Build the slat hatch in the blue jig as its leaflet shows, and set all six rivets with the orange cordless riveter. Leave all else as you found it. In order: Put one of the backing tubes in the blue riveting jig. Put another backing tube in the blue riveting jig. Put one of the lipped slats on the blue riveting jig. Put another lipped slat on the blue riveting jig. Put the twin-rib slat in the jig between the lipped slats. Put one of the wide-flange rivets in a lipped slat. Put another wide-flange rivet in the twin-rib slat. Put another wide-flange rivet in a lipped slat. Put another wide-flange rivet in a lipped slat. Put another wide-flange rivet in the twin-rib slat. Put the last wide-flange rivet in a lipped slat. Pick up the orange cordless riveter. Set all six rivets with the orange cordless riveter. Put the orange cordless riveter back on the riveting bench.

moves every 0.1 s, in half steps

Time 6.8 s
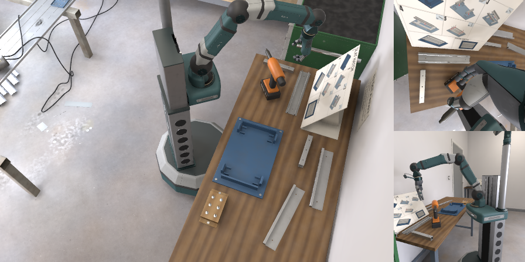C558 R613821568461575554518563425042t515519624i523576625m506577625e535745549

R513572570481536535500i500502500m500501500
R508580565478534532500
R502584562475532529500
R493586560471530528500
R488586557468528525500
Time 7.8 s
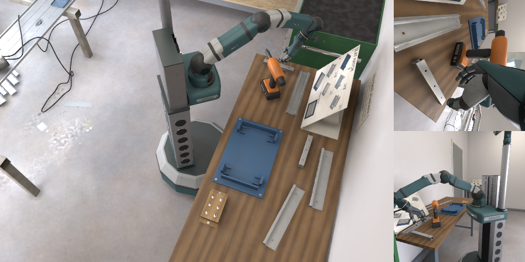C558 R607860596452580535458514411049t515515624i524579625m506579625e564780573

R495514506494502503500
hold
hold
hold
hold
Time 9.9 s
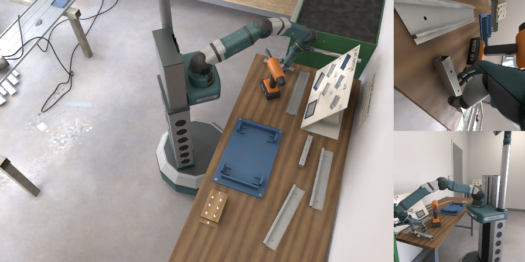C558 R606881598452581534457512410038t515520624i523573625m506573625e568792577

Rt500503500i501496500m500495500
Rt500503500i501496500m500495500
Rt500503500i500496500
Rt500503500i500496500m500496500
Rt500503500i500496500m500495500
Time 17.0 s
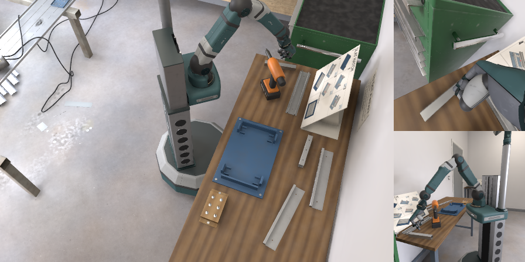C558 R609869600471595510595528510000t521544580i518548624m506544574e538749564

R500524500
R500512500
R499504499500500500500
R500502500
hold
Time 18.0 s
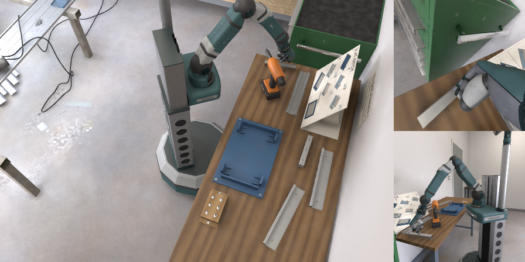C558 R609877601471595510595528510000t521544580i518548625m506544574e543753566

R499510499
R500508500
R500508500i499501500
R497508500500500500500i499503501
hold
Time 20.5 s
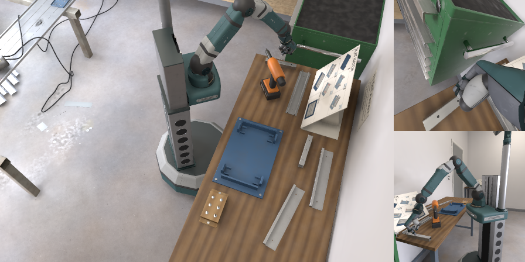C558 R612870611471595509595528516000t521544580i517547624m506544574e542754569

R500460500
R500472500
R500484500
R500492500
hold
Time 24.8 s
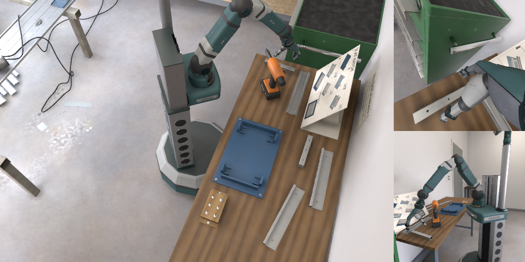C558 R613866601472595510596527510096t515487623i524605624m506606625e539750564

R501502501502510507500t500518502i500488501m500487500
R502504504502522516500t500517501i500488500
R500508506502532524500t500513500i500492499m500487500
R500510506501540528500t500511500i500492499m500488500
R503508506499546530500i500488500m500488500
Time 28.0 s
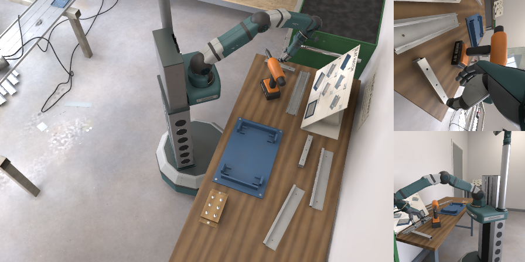C558 R608861598456583534454512412050t515514624i524579625m506580625e564781575

R497552497
R499568499
R499572499
R500558500
R500540500
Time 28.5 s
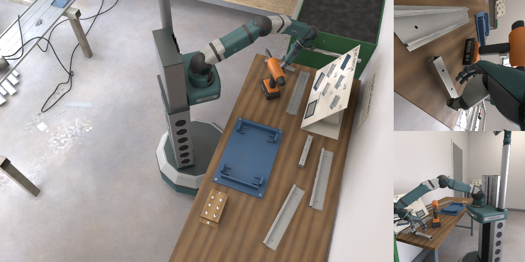C558 R608877598455583534454512412050t515514624i524579625m506580625e567789576

R500524500
R500514500
hold
hold
Rt500505500i500495500m500495500
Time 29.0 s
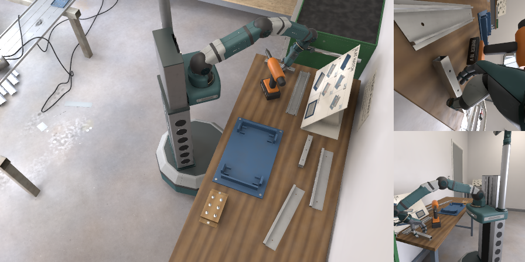C558 R608881598456583534454512412050t515514624i524579625m506580625e568791576

hold
Ri500495500m500495500
Rt500504500i500495500m500495500
Rt500504500i500495500m500495500
Rt500504500i500495500m500495500
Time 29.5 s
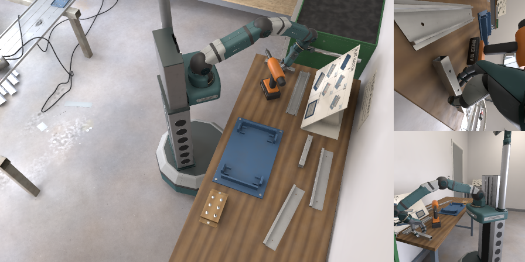C558 R608881598456583534454512412035t515521624i524571625m506571625e568791576

Rt500504500i500495500m500495500
Rt500504500i500495500m500495500
Rt500504500i500495500m500495500
Rt500505500i500495500m500495500
Rt499505500i500495500m500495500
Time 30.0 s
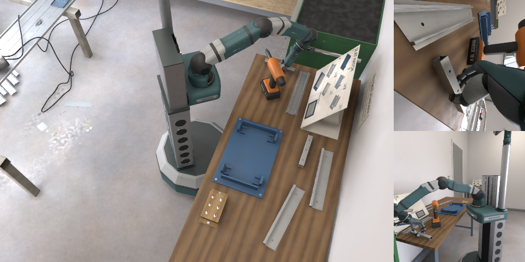C558 R608881598456583534454512412023t516526625i524565626m506564625e568791576

Rt499500500i500499500m500495500
Rt500505499i500497499m500498499
Rt501514496i499494498m500495498
Rt502524493i499490497m500492496
Rt502525491i498489496m499490495
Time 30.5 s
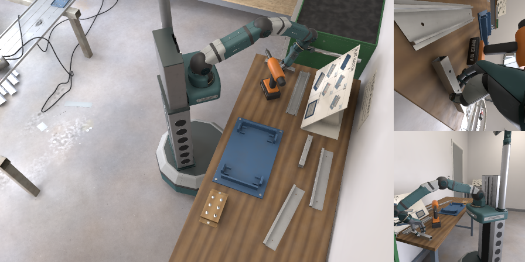C558 R608881598456583534454512412020t515528624i524563625m507563625e568791576

Rt503524492i498488496m499489495
Ri498487496
hold
hold
R500488500
R501474499
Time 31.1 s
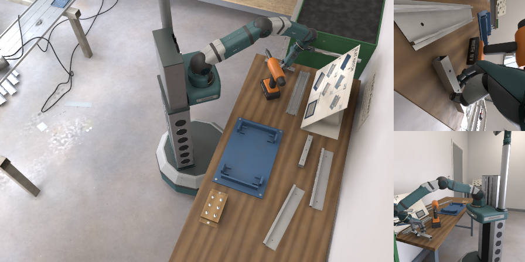C558 R608880598456583534454512412019t515528624i524563626m506563625e568790576

R501456499
R501444499
R500440500
R500444500
R500456500
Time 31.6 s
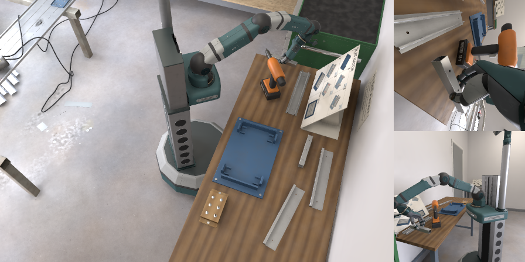C558 R608866598456583534454512412019t515528624i524563626m506563625e565783575

R500470500
R500482500
R499488499
hold
hold
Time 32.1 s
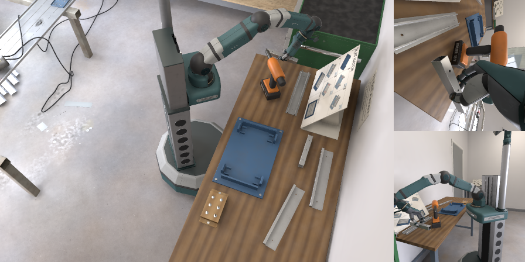C558 R608861598456583534454512412019t515528624i524563626m506563625e564780574

hold
R512482484508496500500
R527464465517494497500
R537448447524492492500
R538438437528488491500
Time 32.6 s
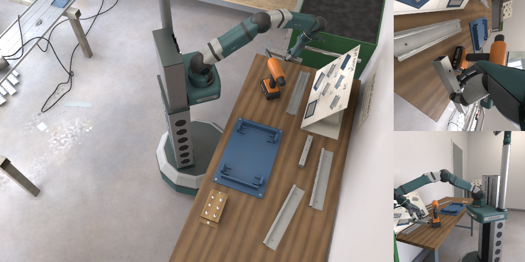C558 R613854591456580542459523412019t515528624i524563626m506563625e564777569

R535432431527486489500
R532432428525488488500
R529432426524486487500
R523432426524484487500
R518434423521484487500
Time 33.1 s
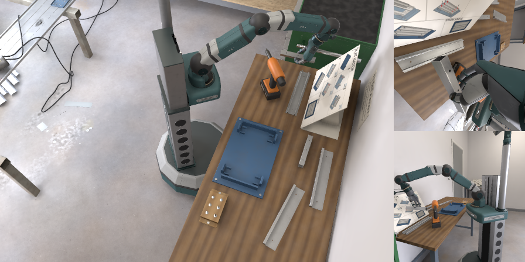C558 R622835571458573555474548416019t515528624i524563626m506563625e560767555

R513438419519484485500
R509442415519482482500
R504446414518482481500
R499450411515480481500
R493456411512480481500
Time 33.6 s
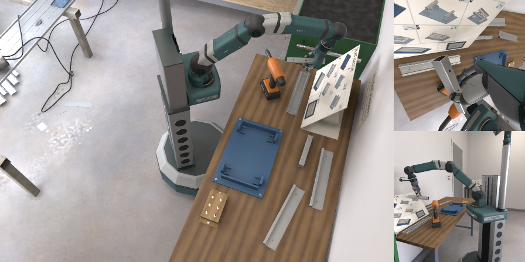C558 R624820547460569560498565424019t515528624i524563626m506563625e553758542

R490460408511480480500
R486464407509478478500
R482466409506478479500
R476468409504478479500
R475470413501478479500
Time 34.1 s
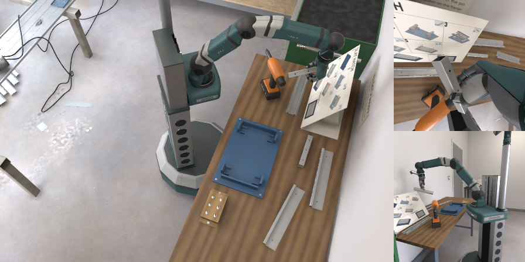C558 R619810521462573557526568431019t515528624i524563626m506563625e542751532

R475474422499480483500
R478482441498484487500
R485488461497490492500
R489490479498494496500
R494496489
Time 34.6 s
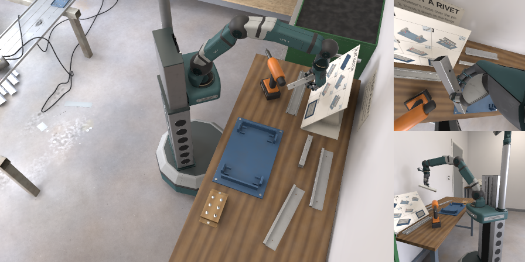C558 R614806506463577551542563435019t515528624i524563626m506563625e536747529

R498498496499498499500
hold
R500500500500500500500
R500500500
hold
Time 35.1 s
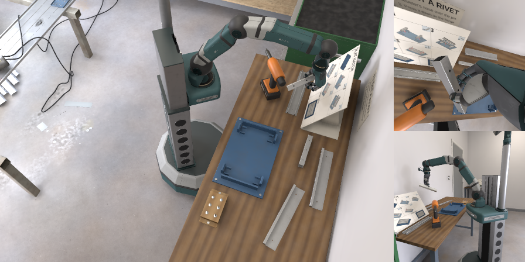C558 R614806505463578551543563435019t515528624i524563626m506563625e535747529

B498500502
B494500505
B489500509
B484500513
B480500517
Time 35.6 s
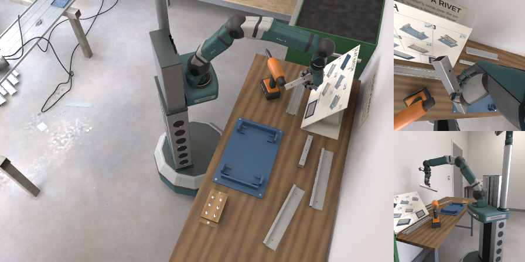C558 R611806507462578550544563436019t515528624i524563626m506563625e531747529

B476500521
B471499524
B467499527
R499498501 B463499529
B459499533
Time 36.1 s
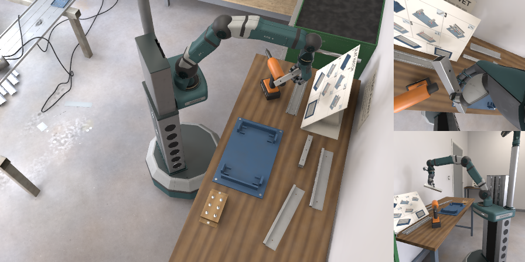C558 R598806515457578546550563441019t515528624i524563626m506563625e517747529

B456498537
B452498540
B448498541
B445498543
B442497547
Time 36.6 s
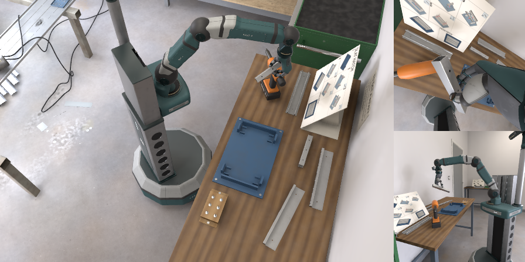C558 R575806524451578539559563449019t515528624i524563626m506563625e493747525

B440497549
B437497551
R499498499 B435497552
B433496555
B431496557
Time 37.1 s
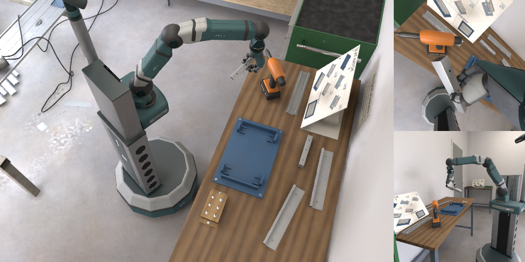C558 R544806531444578528568563462019t515528624i524563626m506563625e463747516

B429496556
B428496557
B427496559
Rt504523493i498486495m500488495 B426496560
R500500500 B425495560
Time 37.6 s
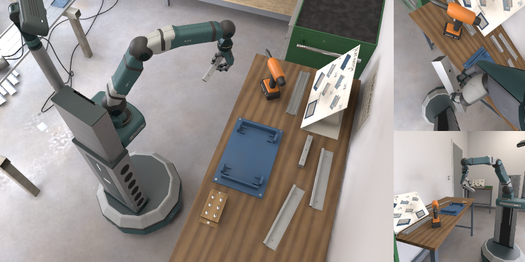C558 R508806531439578515575563478019t516528624i524563626m506563625e433747497

B426495560
B426496559
B426496558
B426495560
B427495560
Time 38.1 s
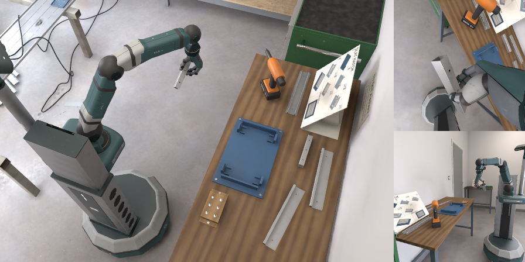C558 R475806523437578502578563494019t516528624i524563625m507562625e406747472

B429496556
B431496554
B432496555
B434496553
B436496551
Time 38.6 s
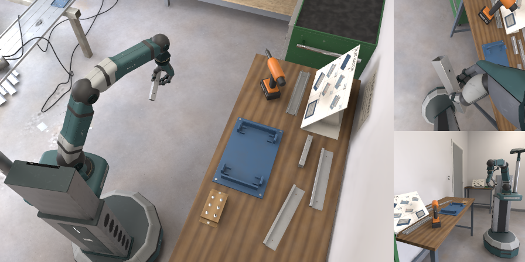C558 R440806506439578486577563513019t517528624i524563625m507562625e388747443

B439496548
B441497546
R501500499 B444497542
B447497540
R501500501 B451498537
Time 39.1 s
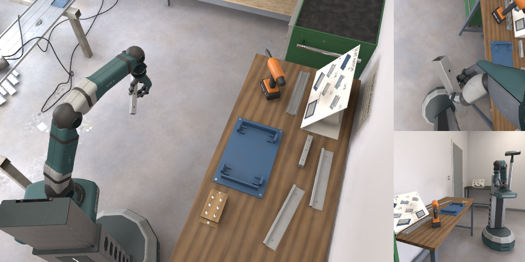C558 R417806488442578475573563527019t517528624i524563625m507562625e377747417

B455498533
B458498531
B461499528
B466499523
B470499521
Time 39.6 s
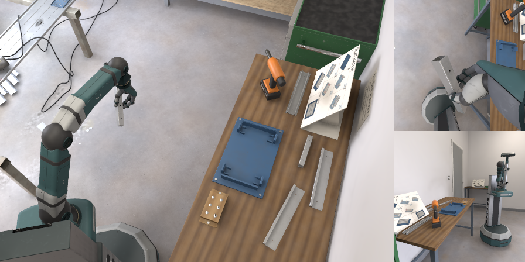C558 R404805473446578468569563536019t517528624i524563625m507562625e373747397

R501500501 B474499518
B478500513
R503500500 B483500510
B487500509
B492500507
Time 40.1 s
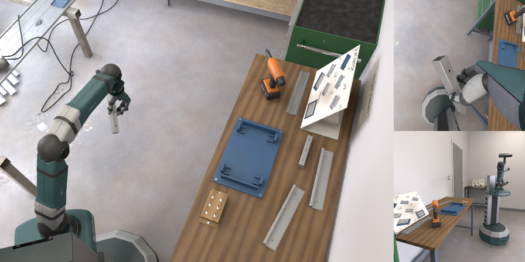C558 R399806465448578465567563540019t517528625i524563625m507562625e372747387

B496500503
hold
hold
hold
R523510502504494498500 B500500500
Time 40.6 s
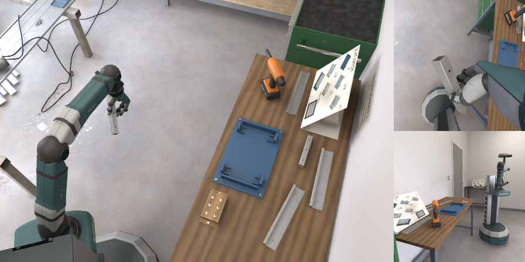C558 R399806464448578465566563540019t517528624i524563625m507562625e373747386

R550522503508490497500
R572534502511486494500
R583540499514482491500
R590540494515480490500
R594540490514480488500
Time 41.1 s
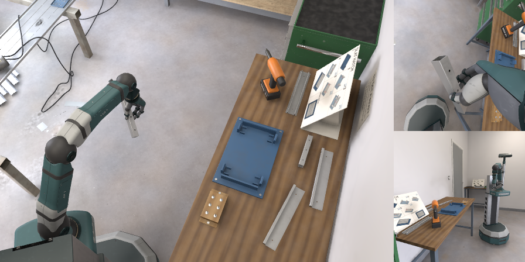C558 R418815464458584467563554556019t517528625i524563625m507562625e379749386

R594540487512480487500
R594538484511480486500
R593536480509482484500
R596534480509482484500
R596534480508482483500
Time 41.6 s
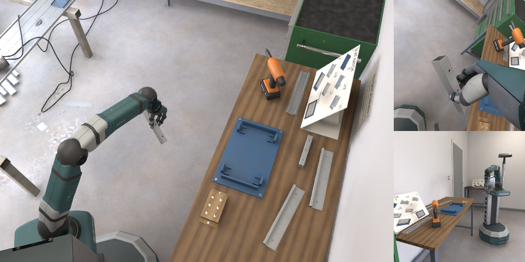C558 R445825460475592469558540571019t517528625i524563625m507562625e388753386

R596532480507484481500
R596530477505484483500
R596530477504484481500
R596530477504484481500
R596528477501486482500
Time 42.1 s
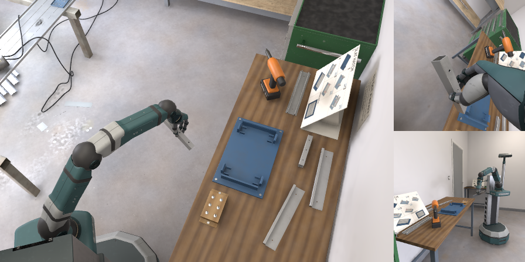C558 R471834455495595470551528581019t517528625i524563625m507562625e398759386

R597528476501488482500
R597528476501488482500
R595528475498488482500
R595528472498488482500t502524492i498487496m499490496
R595530466498488482500
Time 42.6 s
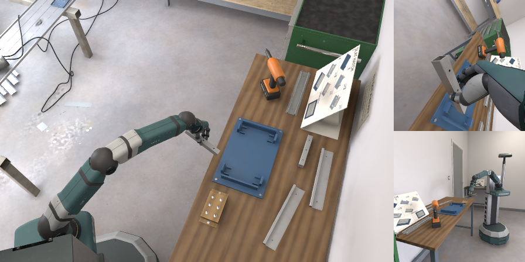C558 R498842449513594470546521586019t517528625i524563625m507562625e411770386

R592530463497488480500
R589530461497488480500
R588530456497490480500
R588532451494490480500
R585532448494490480500
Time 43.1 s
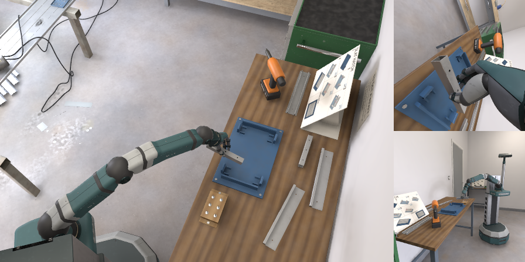C558 R523851437532589468540518590019t516528624i525563626m507562625e422784384

R579532445491490480500
R573534443491490480500
R559540452492494485500
R541544465494496489500
R521542481
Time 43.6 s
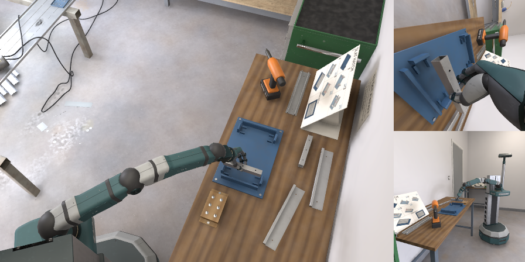C558 R540860425546582465536519591019t516528624i525563626m507562625e429798379

R505536494
R501524499
R500514500
hold
hold
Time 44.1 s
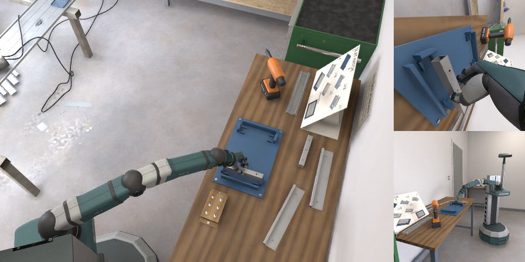C558 R542867424548581465536519591019t516528624i525563626m507562625e430801379

hold
R497504500503500494500
R494510500505500489500
R494512500
R497512500
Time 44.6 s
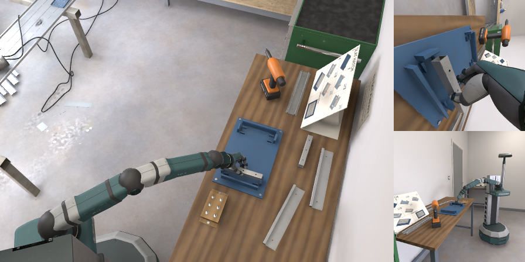C558 R541869424552579467537515592019t516528624i525563626m507562625e429796379

R499510501
R497506503
R494502503
R492500503
R496500502499500504500
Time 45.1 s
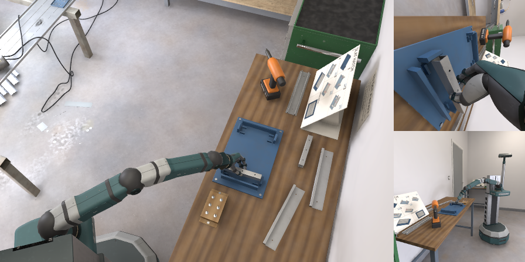C558 R540871424552579467537515592019t516528624i525563626m507562625e429796379

R501504501496500510500
R503512503495500511500
R501514501496500510500
R500516500497500506500
R500518500
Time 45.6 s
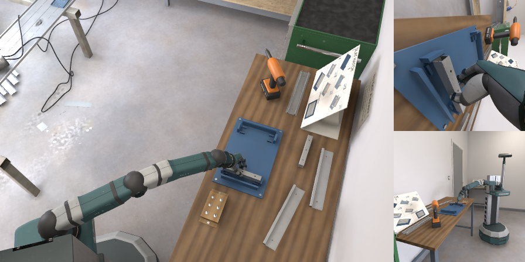C558 R541874424545582464535521591019t516528624i524563626m507562625e431806380

R500514500m499489495
R501510499
R500508500500500500500
R500504500
R501502501
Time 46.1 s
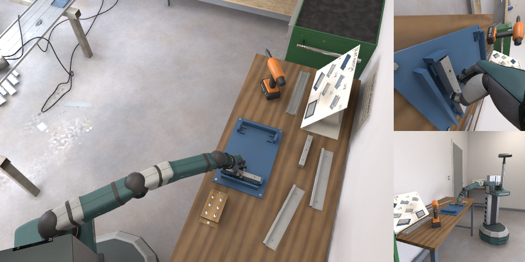C558 R541877424545582464535521591019t516528624i525563626m507562625e431808380

R500500503
R500500503
R502500504
R501502501
R500504500
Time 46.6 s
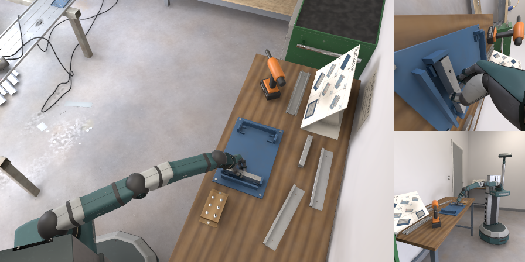C558 R541877425545582464535521591019t516528624i525563626m507562625e431811380

R500506500
R500506500
R500504500
R500504500
hold
